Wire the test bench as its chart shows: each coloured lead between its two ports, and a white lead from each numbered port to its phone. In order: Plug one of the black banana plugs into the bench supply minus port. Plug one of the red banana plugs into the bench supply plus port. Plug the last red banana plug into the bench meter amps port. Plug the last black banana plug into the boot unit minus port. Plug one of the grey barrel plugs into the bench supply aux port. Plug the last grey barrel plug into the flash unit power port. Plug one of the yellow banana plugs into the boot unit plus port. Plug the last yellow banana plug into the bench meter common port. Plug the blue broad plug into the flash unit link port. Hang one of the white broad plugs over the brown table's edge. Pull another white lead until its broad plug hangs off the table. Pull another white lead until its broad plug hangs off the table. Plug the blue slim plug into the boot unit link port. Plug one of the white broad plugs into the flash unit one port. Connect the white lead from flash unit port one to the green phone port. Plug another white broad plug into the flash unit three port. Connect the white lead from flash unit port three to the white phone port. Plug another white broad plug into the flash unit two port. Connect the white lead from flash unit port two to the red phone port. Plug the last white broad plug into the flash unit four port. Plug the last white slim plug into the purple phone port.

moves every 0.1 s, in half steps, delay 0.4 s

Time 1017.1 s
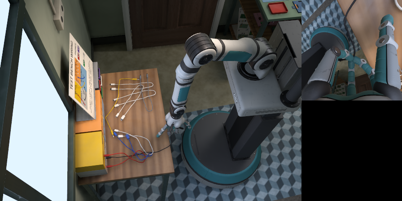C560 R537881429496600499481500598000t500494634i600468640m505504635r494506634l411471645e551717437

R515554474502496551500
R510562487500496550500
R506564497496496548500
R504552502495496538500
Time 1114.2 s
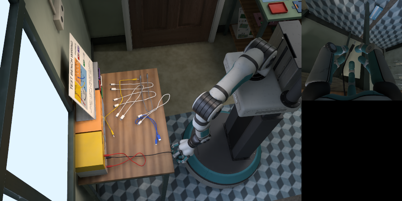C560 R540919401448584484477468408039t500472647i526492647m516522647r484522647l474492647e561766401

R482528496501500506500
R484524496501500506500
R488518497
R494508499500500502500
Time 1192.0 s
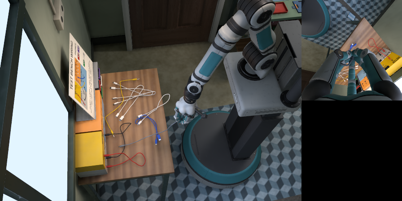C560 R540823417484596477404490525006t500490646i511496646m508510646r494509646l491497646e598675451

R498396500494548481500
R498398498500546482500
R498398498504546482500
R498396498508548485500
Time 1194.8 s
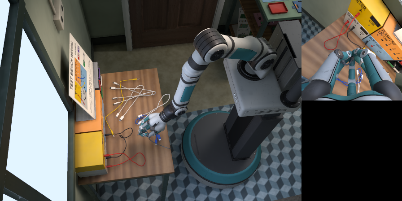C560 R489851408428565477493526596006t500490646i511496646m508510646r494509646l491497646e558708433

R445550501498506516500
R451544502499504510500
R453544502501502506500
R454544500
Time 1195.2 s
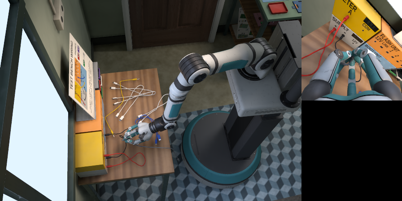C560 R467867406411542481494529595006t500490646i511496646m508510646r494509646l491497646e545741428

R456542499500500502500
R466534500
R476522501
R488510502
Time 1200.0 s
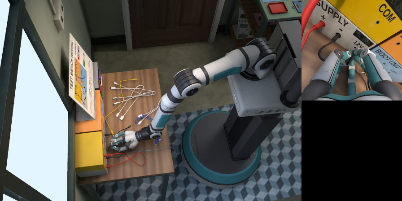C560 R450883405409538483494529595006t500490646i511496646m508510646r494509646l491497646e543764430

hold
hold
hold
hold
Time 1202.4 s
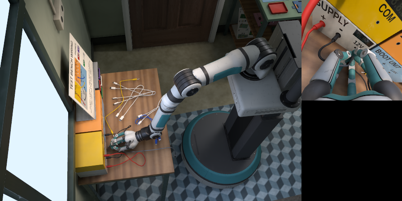C560 R450882405409537482493530595006t500490646i511496646m508510646r494509646l491497646e542765430

R492496501
R492498501
R492500501
R490500501
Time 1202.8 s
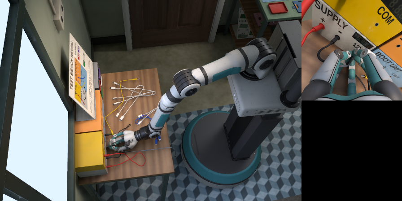C560 R448882404408533478489531594006t500490646i511496646m508510646r494509646l491497646e542768432

R490502501
hold
R492500499
hold
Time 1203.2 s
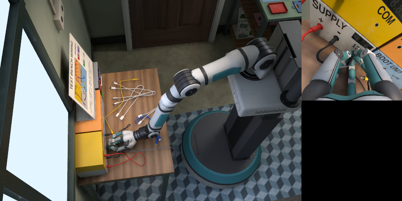C560 R446883404408533478489531594006t500490646i511496646m508510646r494509646l491497646e542769432

hold
R490500499
R488500499
R486500500
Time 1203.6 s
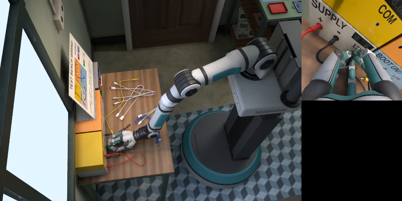C560 R446883404408532478488531594006t500490646i511496646m508510646r494509646l491497646e542770432

R484498500
hold
hold
hold
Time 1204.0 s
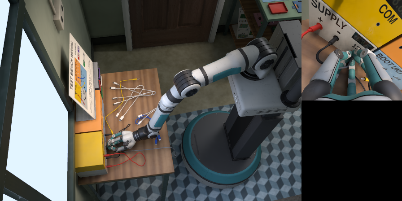C560 R446883404408532478489531594006t500490646i511496646m507510646r494509646l491497646e542770432

R498498500
R502498500i484506489m489486489l517505488
R504498500t500506495i489504493m493491492r506491492l511503492
Rt500496499i501500498m500500498r499501498l498499498
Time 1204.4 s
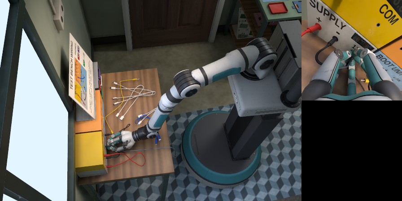C560 R445883404408532478488531594006t500490646i511496646m507510646r494509646l491497647e542770433

Rt500489500i509498500m505507500r494508500l490496500
Rt500488501i510498501m506508501r493509501l488496500
Ri510498502m506509502r494509502l488496501
R502498502t500496501i505499501m503504501r496505501l490497501
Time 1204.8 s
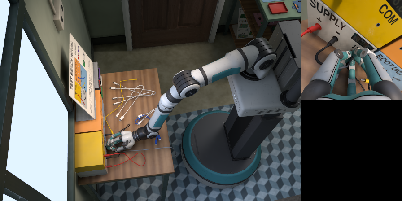C560 R445883404408532478489531594007t500490646i511496646m508510646r494509646l490497646e542770432

Ri501499500m500501500r497504501l492496501
R504500502t500498500i501499500m500501500r496506501l491496502
R515498506t500495500i505498500m502504500r494510501l488494502
R527494509m503504500r493511501l488494502
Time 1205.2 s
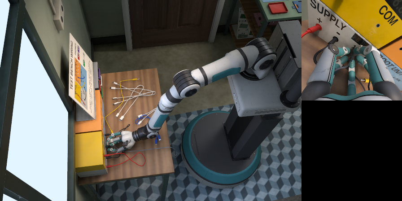C560 R445883404408532478488531594027t500478646i521493647m514518647r488516646l480495645e542770432

R542486515r493510502l489494502
R554478521r494509502l491495502
R560466522500500496500
R562450520501500494500r501499500l500500501
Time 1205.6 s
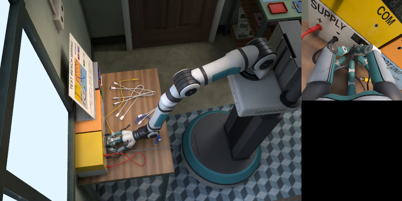C560 R447882405408532478488531594035t500474647i524492646m515521647r485520645l474492646e542767432

R572434521505498491500r503496500l506503500
R588428521514494488500r504495500l507504499
R603442515538484489500l506503499
R610468506564470492500
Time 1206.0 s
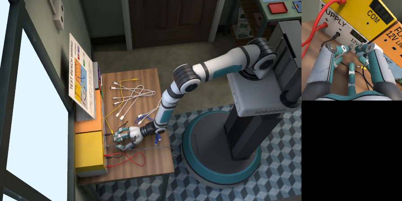C560 R460875409409535478489531595044t500473647i526491647m516522647r480528647l466488648e542755432

R609492499577460495500
R605508497583452496500
R601516494583446496500
R599514494581442496500
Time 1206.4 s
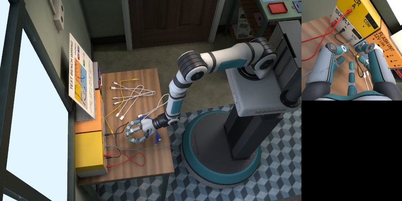C560 R478865412414546479482512598040t500473647i526491647m516522647r483523647l472491647e545737431

R599516496579440496500
R597514496575438497500
R595514496573434497500
R595514496571432497500
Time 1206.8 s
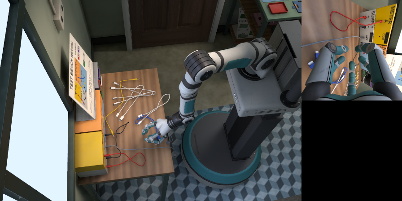C560 R501867411423561481448457574040t500473647i526491647m516522647r484523647l473491647e550728425

R593514495569428496500
R591516495567426498500
R585524496563428498500
R575536497559430497500t500498500i501500500m501501500r499501500l499500500
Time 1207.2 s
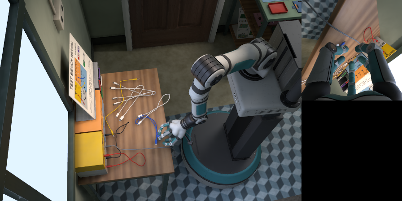C560 R522871410432572484426433509040t500473647i526491647m516522647r484523647l473491647e557725417

R557548499549440498500t500495500i505499500m503504500r497504500l496499500
R538558501538452499500t500492500i508498500m505507500r495506500l492497500
R520564502528466499500t500492500i508497500m505507500r495507500l492497500
R508568503520476499500
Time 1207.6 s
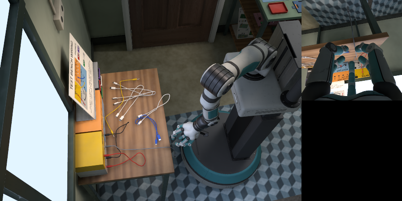C560 R541876409441580487440447440040t500472647i526491647m516522647r484523647l473491647e564725407

R501568504516482500500
R497568506512486499500
R495568505510488501500
R493568505512488501500
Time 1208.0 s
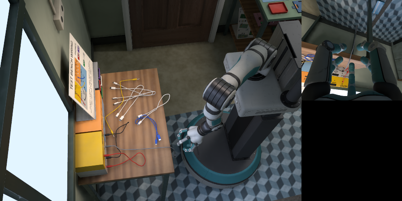C560 R548892409446584491467469411057t500463647i534489647m521529647r479529647l466489647e567740398

R495568505512488501500
R496566503510488501500
R498554504506490503500
R498536504504492502500
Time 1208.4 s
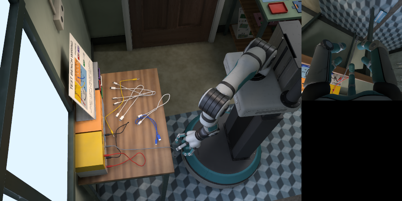C560 R547905410446584493475476406059t500463647i535488647m522530647r478531647l465488647e565752397

R500516502
R502504502
hold
R502498502
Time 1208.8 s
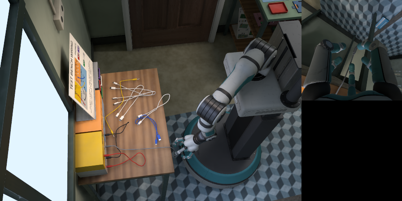C560 R546919411445583494484483403059t500463647i535488647m522530647r478531647l465488647e565768398

hold
hold
R502498496498490502500t500504500i497501500m498497500r503496500l504501500
R503498490496480503500t500505500i495502500m497496500r504495500l505502500
R495506489494480503500t500505500m497496500r504495500l505502500
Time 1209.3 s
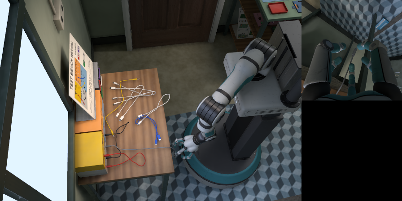C560 R546920411445583494485483403059t500463647i535488647m522530647r478531647l465488647e565769398

R485516488494482503500t500505500i495502500m497496500r504495499l505502500
R475522489t500505500i495502500m497496500r503496500l505502500
R471526490t500503499i496501499m498497499r503496498l504501499
R473524493t500510496i486504494m491488494r509487494l514504494
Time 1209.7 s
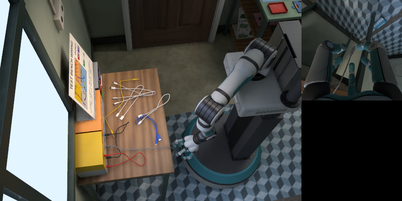C560 R546921408445582486496480402050t500467647i532490647m520527647r481527647l469490647e563770400

R479518493t500501500i499500500m499498500r500499500l501500500
R488510499t500505499i494502498m496495498r503495498l506502498
Rt500496502i505499503m503504503r496506503l495498503
Rr497504502
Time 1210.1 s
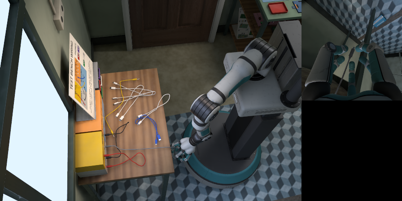C560 R541926406445582482500479402041t500472646i527491646m517523646r484522646l473491646e560774404

Ri504499502
hold
Rl499500500
hold
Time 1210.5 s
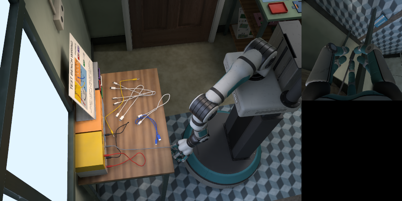C560 R538928406445582482500479402035t500474646i524492646m515521646r485520646l476492646e560776405

hold
R506496503t500503500i497501500m498497500r502497500l504501500
R508494503t500505500i495501500m497496500r503496500l505502500
R506496503m497496500r503496500
Rt500505500i495502500m497496500r503495500l505502500
Rt500505500i495502500m497496500r503495500l505502500
Rt500505500i495502500m497496500r503495500l505502500
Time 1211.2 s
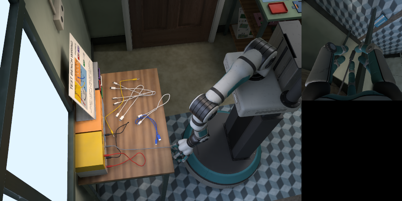C560 R539928406445582482500479402038t500473646i526492647m516522647r484522647l475491647e560776405

Rt500505500i495502500m497496500r504495500l505502500
Rt500505500i495502500m497495500r504495500l505502500
Rt500505500i495502500m497495500r504495500l505502500
Rt500505500i494502499m496495499r504495499l506502499
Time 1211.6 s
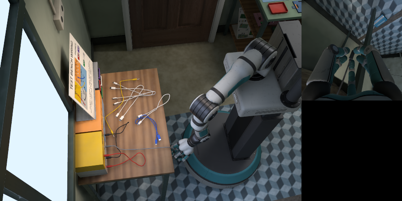C560 R539927406445582482500479402024t500480647i519494647m512516647r488516647l481494647e560776405

Rt500505500i494502499m496495499r504495499l506502499
Rt500505500i499500499m496495499r501499499l501500499
Rt500502499i497501498m498498498r503496497l504501498
Rt500506496i490503494m494492494r507490493l511503494
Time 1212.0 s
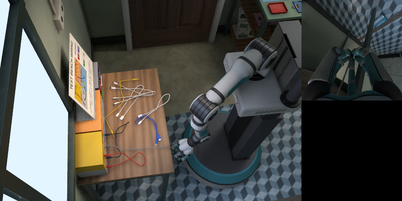C560 R539927406445582482500479402012t500486647i514496647m509511647r492511648l486496647e560776405

Rt500511492i483505490m490487489r511484488l518506489
Rt500513491i481506488m489485487r512483487l519507487
Rt500512492i483506489m489485488l518506488
Rt500508496i489504494m492490493r508488492l512504493
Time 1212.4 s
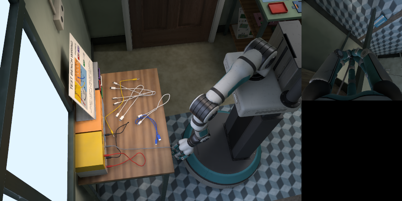C560 R539927406445582482500479402009t500488648i513496647m507510648r493511648l487496647e560776405

R502496502
R502486502498502500500i489504493
R504472500496504498500
R504446500492510497500
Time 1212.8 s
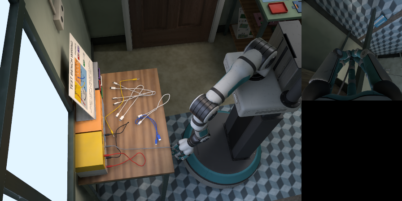C560 R539927406445582482500479402006t500489646i510497646m507508646r494509647l489496646e560776405

R506418503488516497500
R508396503485520494500t500509495i488504493m491490492l513505492
R508384501482524496500t500511493i486505491m490488490r510486490l515506490
R506378503480528498500t500512493i484505490m489487489r511485489l517506489
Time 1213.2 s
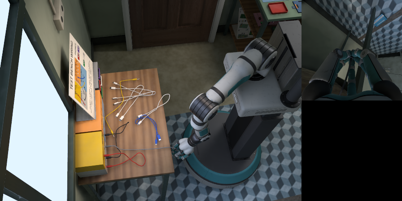C560 R540923406446582482497477403006t500489646i511497646m507508646r493509647l489496647e559770404

R501378504476530497500t500512492i483506489m489486488r511484488l518506488
R479394509464544498500m489486489
R452414514452564498500
R431438518444574499500
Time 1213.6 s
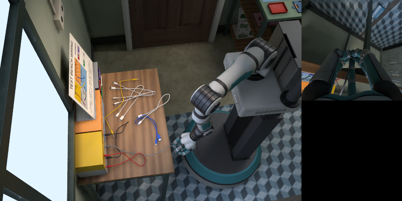C560 R541903406446582481483467407006t500489646i511497646m507508646r494509647l489496647e559753404

R421458520439574501500
R419468522437572502500
R417470520437572502500
R417470520433568504500
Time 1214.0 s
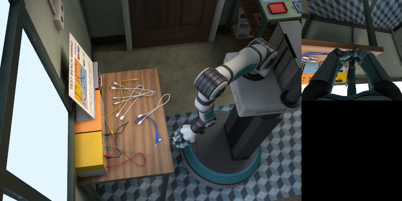C560 R536881407441578480453447429006t500489646i510497646m506508646r494509647l489496646e559731409

R415470520431566505500
R415470522429564505500
R415470522427562505500
R414470524423558506500
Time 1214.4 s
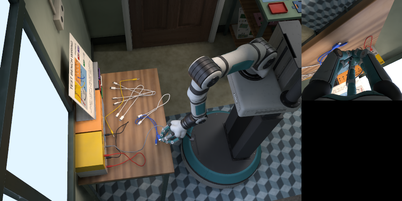C560 R515872412429568482431428503006t500489646i510497646m506508646r494509647l489496646e553728421

R413468521422554508500
R413468521420550510500
R413468521418548510500
R413474521422542510500
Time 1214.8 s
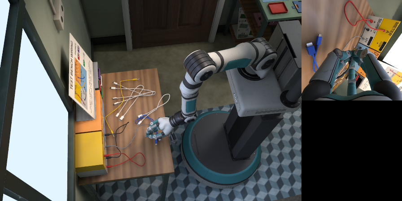C560 R498866415420557484446442561006t500489646i510497646m506508646r494509647l489496646e550728426

R415480516432534510500
R424490511453522508500
R433500504473512505500
R439508501488506502500
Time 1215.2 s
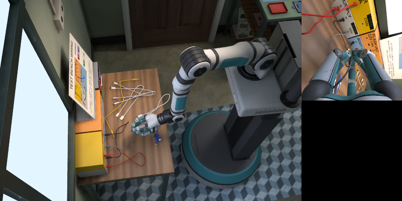C560 R478859419411543487481490598006t500489646i510497646m506508646r494509647l489496646e546731433

R442512497
R452510496
R466508498
R482504500t500510494i485505490m490487490r511485489l516506490
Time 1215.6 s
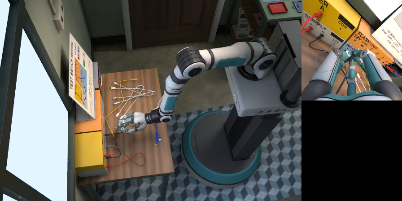C560 R459857421407534489499528596006t500489646i510497646m506508646r494509647l489496646e542739437

Rt500508496i488504493m492490493r509488492l513505493
hold
Rl513505492
hold
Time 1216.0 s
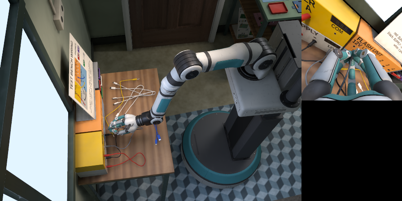C560 R449860420406534489499528596006t500489646i510497646m506508646r494509647l489496646e541743437

hold
R498498502498498504500
R494500503497498510500
R491502505497500512500
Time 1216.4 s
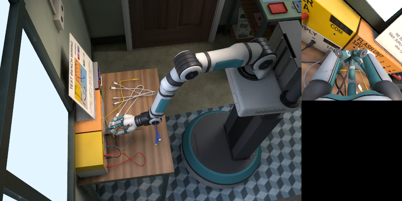C560 R449860420406534489499528596006t500489646i511497646m507508646r494509647l489496647e541743437

R492502503497500510500
R492498501
R494498501
R494496501
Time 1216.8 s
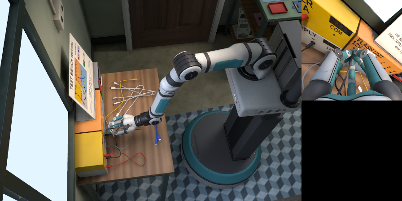C560 R447860420405529488497529596006t500489646i511496646m507508646r494509647l489496647e540747438

R492498501t500509495i487505492m491490492r509487491l514504492
R490498501t500511493i485505490m490488490r510486489l515504490
R490496501t500512493i484506489m489487489r511484488l517505489
Rt500512492i483506489m488486488r512484487l518505488
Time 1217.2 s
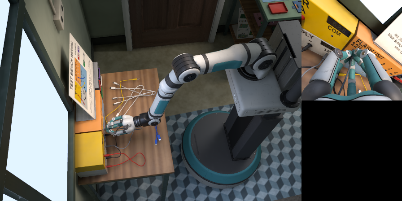C560 R446861420404526488496530595006t500489646i511496646m507508646r494509647l489496647e540749438

R492496501500500502500
hold
hold
R492496499
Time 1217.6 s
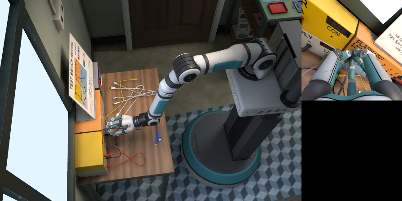C560 R445861420404526488496530595006t500489646i510497646m507508646r494509647l489496646e540749438

R488496499
R486496500
R484496500
hold
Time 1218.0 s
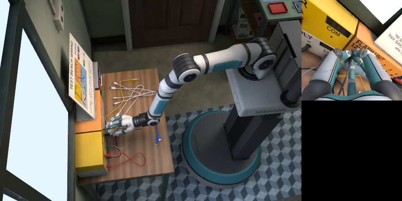C560 R444861420404526488496530595005t500489646i510497646m506508646r494509647l489496646e540750438

hold
R482494500
R482496500
hold
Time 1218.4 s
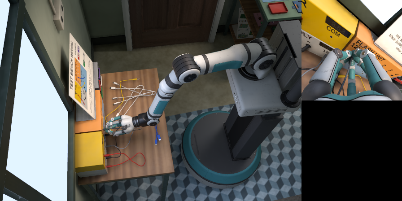C560 R444861420404526488496530595005t500489645i510497646m506508646r493509647l489496646e540750438

hold
R496496501
R502496502t500509495i487504492m492489492r509488491l514505492
R502498502t500503499i495501498m497496498r503496498l505502498
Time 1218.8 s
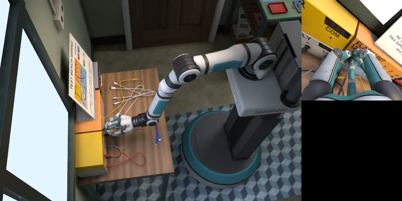C560 R443861420404526488496530595005t500489645i510497646m506508646r494509647l489496646e540750438

Rt500500499i500500499m500501500r500501500l499500500
Rt500500499i501500500
Rt500500499m500501499r500501499
R502498502t500499499m500501499r500500499l500500499
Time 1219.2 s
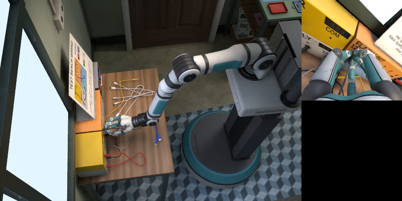C560 R443861420404526488496530595006t500489646i510496646m507508646r493509647l489496646e540750438

Rt500497500i503499500m502502500r498502500l498499500
Rt500493500i507498499m505506500r495507499l493498499
Rt500492501i511497500m505507501r494508500l491497500
Ri508498501r496506500l493498500
